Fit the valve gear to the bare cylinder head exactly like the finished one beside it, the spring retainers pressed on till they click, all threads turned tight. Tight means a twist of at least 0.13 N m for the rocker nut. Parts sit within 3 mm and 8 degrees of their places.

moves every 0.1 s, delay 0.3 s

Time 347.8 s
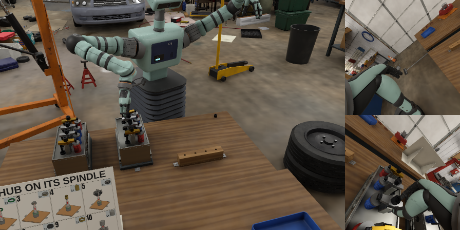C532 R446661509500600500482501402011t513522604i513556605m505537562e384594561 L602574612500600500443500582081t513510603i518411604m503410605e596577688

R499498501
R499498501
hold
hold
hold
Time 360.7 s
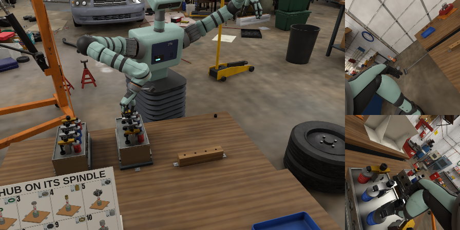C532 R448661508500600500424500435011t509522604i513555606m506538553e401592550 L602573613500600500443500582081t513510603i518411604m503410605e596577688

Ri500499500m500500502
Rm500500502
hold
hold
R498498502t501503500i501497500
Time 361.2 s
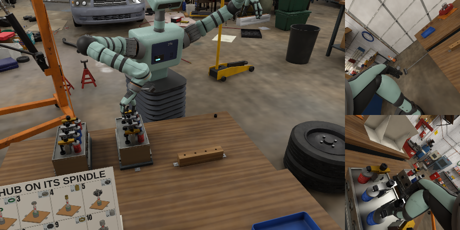C532 R448661508500600500424500435015t512520604i513559605m506536562e401592550 L602573613500600500443500582081t513510603i518411604m503410605e596577688

R497498503500497500500t502513497i502487497m500500499
R497499502500480500500t501504499i501496499m499500500
R498499501500464500500t501513496i501488496m500500498
R499498502500467500500t500497501i499504501m500500501
R499498501500477500500t499496502i498506502
R500498501500488500500t499494502
Rt499497501i499502501
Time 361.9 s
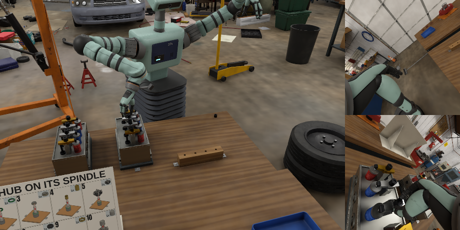C532 R448661508500600500446500416006t513525603i514552604m505536562e394593554 L603574613500600500443500582081t513510603i518411604m503410605e596577688

Rt500500499i500499500
Rt500506499i501494499
Rt500507499i501492499
Rt500505500
Rt500504500i500499500
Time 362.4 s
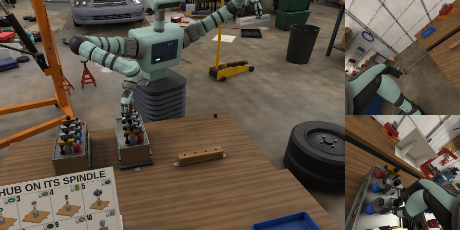C532 R448661509500600500464500407013t512521605i512558606m506536563e390593557 L602574612500600500443500582081t513510603i518411604m503410605e596577688

Rt501505499i501493498m500500499
Rt502519493i503480492m500500498
Rt504530485i506469483m500500497
Rt504531483i507468481m500500497
Rt504532483i507467481m500500497
Rm500500497
hold
Rm500500497
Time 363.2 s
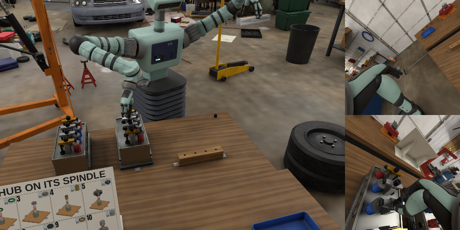C532 R448661509500600500464500407003t513528604i513551605m506536559e389593557 L602573612500600500443500582081t513510603i518411604m503410605e596577688

hold
hold
Rm500500498
hold
R500498501
Rm500501499
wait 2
R500498501500507500500
R501498501500515500500
R501498501500518500500
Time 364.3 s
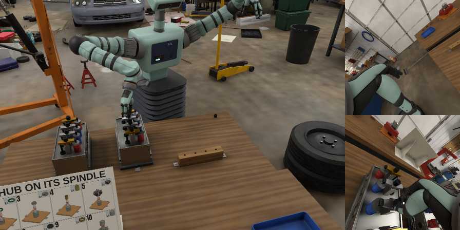C532 R448661509500600500464500407003t513528604i513551605m506537553e390593557 L602573613500600500443500582081t513510603i518411604m503410605e596577688

R500498502500518500500
R500498502500518500500
R500498502500517500500
R500498502500511500500t510532483m500501499
hold
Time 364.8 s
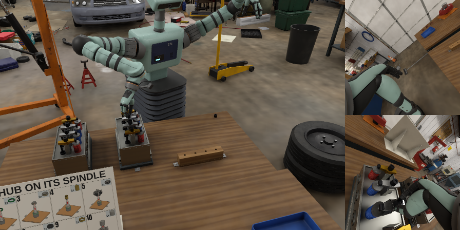C532 R448661508500600500442500418003t509529604i514551605m506537553e395593553 L602574612500600500443500582081t513510603i518411604m503410605e596577688

R499498503t513532483
hold
hold
R499498503500502500500
R499498503500505500500
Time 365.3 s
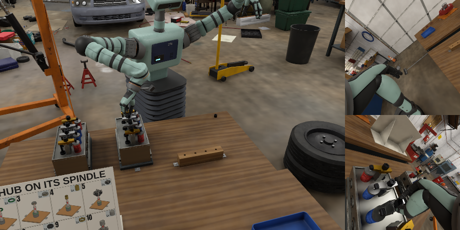C532 R448661508500600500430500429003t507529603i514550605m506538552e399593551 L602573612500600500443500582081t513510603i518411604m503410605e596577688

R499498504501506500500t514532482i506469482
R498498504501505500500
R498498504500503500500
hold
hold
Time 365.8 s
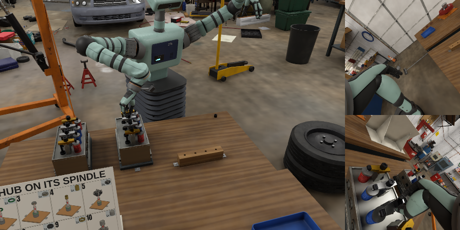C532 R448661508500600500425500434003t507529603i514551605m506538552e399592550 L602574612500600500443500582081t513510603i518411604m503410605e596577688

Rt516532482
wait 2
R500498502500500500500
hold
Rt517533481
hold
R500498501500500500500
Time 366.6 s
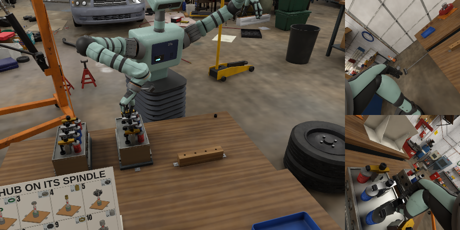C532 R448661508500600499424500435003t508529603i514550605m506538552e400592550 L602573612500600500443500582081t513510603i518411604m503410605e596577689

hold
hold
hold
Rt514525489i503477489
Rt505508498i501493498
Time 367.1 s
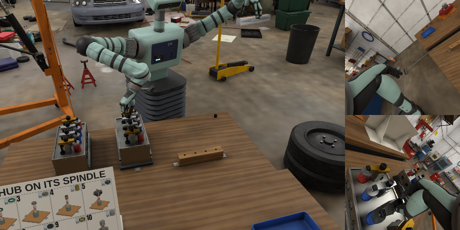C532 R448661508500600499425500434003t508529603i514550605m506538552e400593550 L602573612500600500443500582081t513510603i518411604m503410605e596577688

Rt500499500i500501500
Rt500499500i499501500
Rt501498500i499502500
Rt501498500i500502500
Rt502493500i500506500m500499502
Rt504493500i499507499m500499505
Rt504495501i499505500
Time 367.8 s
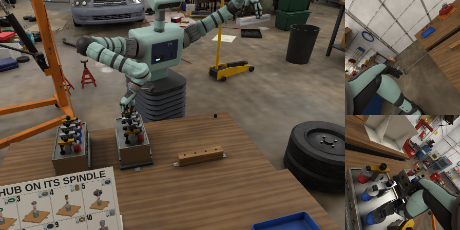C532 R448661508500600499424500434007t507526604i514554606m506538552e400593550 L602574612500600500443500582081t513510603i518411604m503410605e596577688

Ri498501500m500500505
Rt502500500i499499500m499500505
Rt501501500
hold
hold
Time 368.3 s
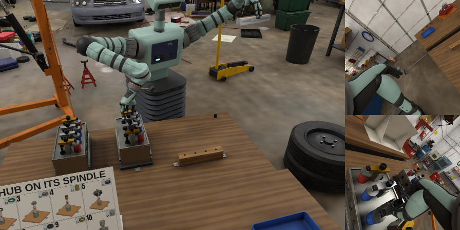C532 R448661508500600499424500435016t511519605i513560605m506537558e400592550 L602573613500600500443500582081t513510603i518411604m503410605e596577688

R499490503501501500500m500500501
R498483503501500500500
R499485500500497500500m500500501
R500491496500493500500
R501495492500489500500
R503498489500485500500
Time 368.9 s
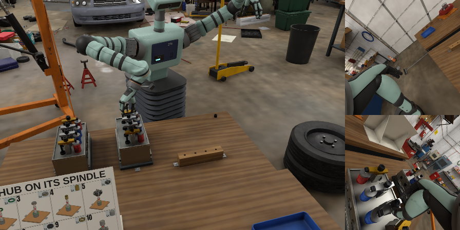C532 R448658509500600500424500435015t512520604i513559605m505537561e399591551 L602573612500600500443500582081t513510603i518411604m503410605e596577688

R503499488500482500500t501500500
R503498487499481500500
R503498487499482500500
R503499488500483500500
R502498490500485500500
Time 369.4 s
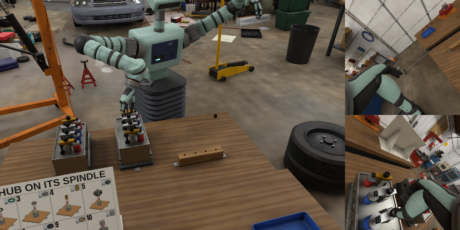C532 R449656504500600501442501419015t512520604i513559605m505537562e396592552 L602574612500600500443500582081t513510603i518411604m503410605e596577688

R502499492499488499500
R501504495499492499500
R500508498500495500500
R500510500
R500510501
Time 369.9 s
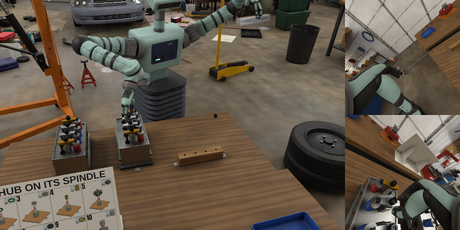C532 R451656497500600500469500405015t513520604i513559605m505537562e394593554 L602573613500600500443500582081t513510603i518411604m503410605e596577688

R500505501
hold
hold
hold
hold
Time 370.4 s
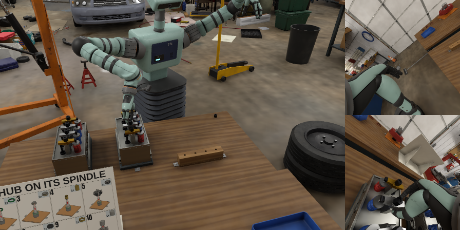C532 R451661496500600500473500404015t513520604i513559605m505537562e394594553 L602573612500600500443500582081t513510603i518411604m503410605e596577688

R500499501
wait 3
R501498499t500501500
R502498497t500510498i501491498m500500499
R501498498500499500500t500502500i500499500m500500501
R500498500499498500500t501508498i501493498m501500500
Rt501517495i502484495m500500498
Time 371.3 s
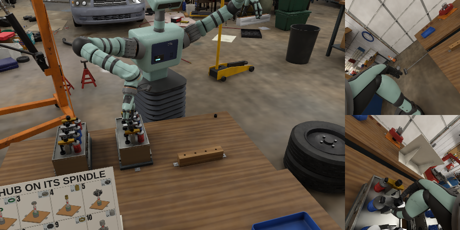C532 R452661496500600500473500404014t513521604i513559605m505537562e394594553 L602573613500600500443500582081t513510603i518411604m503410605e596577688

R499499501500499500500t502523491i503477491
Rt499494502i499504502m500500501
Rt500501500i498501500
Rt501515495i498487495m501500500
Rt503528487i503474487m500500497
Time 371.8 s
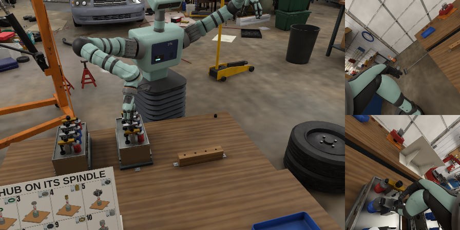C532 R452661495500600500475500403004t513528603i517552604m505537560e395595553 L602573613500600500443500582081t513510603i518411604m503410605e596577688

Rt504531484i505472485
Rt504531484i505472485m500500497
Rm500500497
hold
Rm500500497
hold
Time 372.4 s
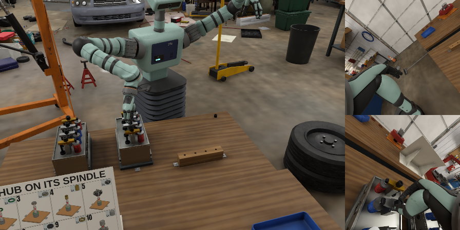C532 R452661495500600500475500403003t513528603i514551604m506537558e395595553 L602573613500600500443500582081t513510603i518411604m503410605e596577688

R499498501500501500500
R499498501500506500500m500500498
R498498500500511500500
R498498501500513500500
R498498501500513500500
R498498501500513500500t506531484m500501499
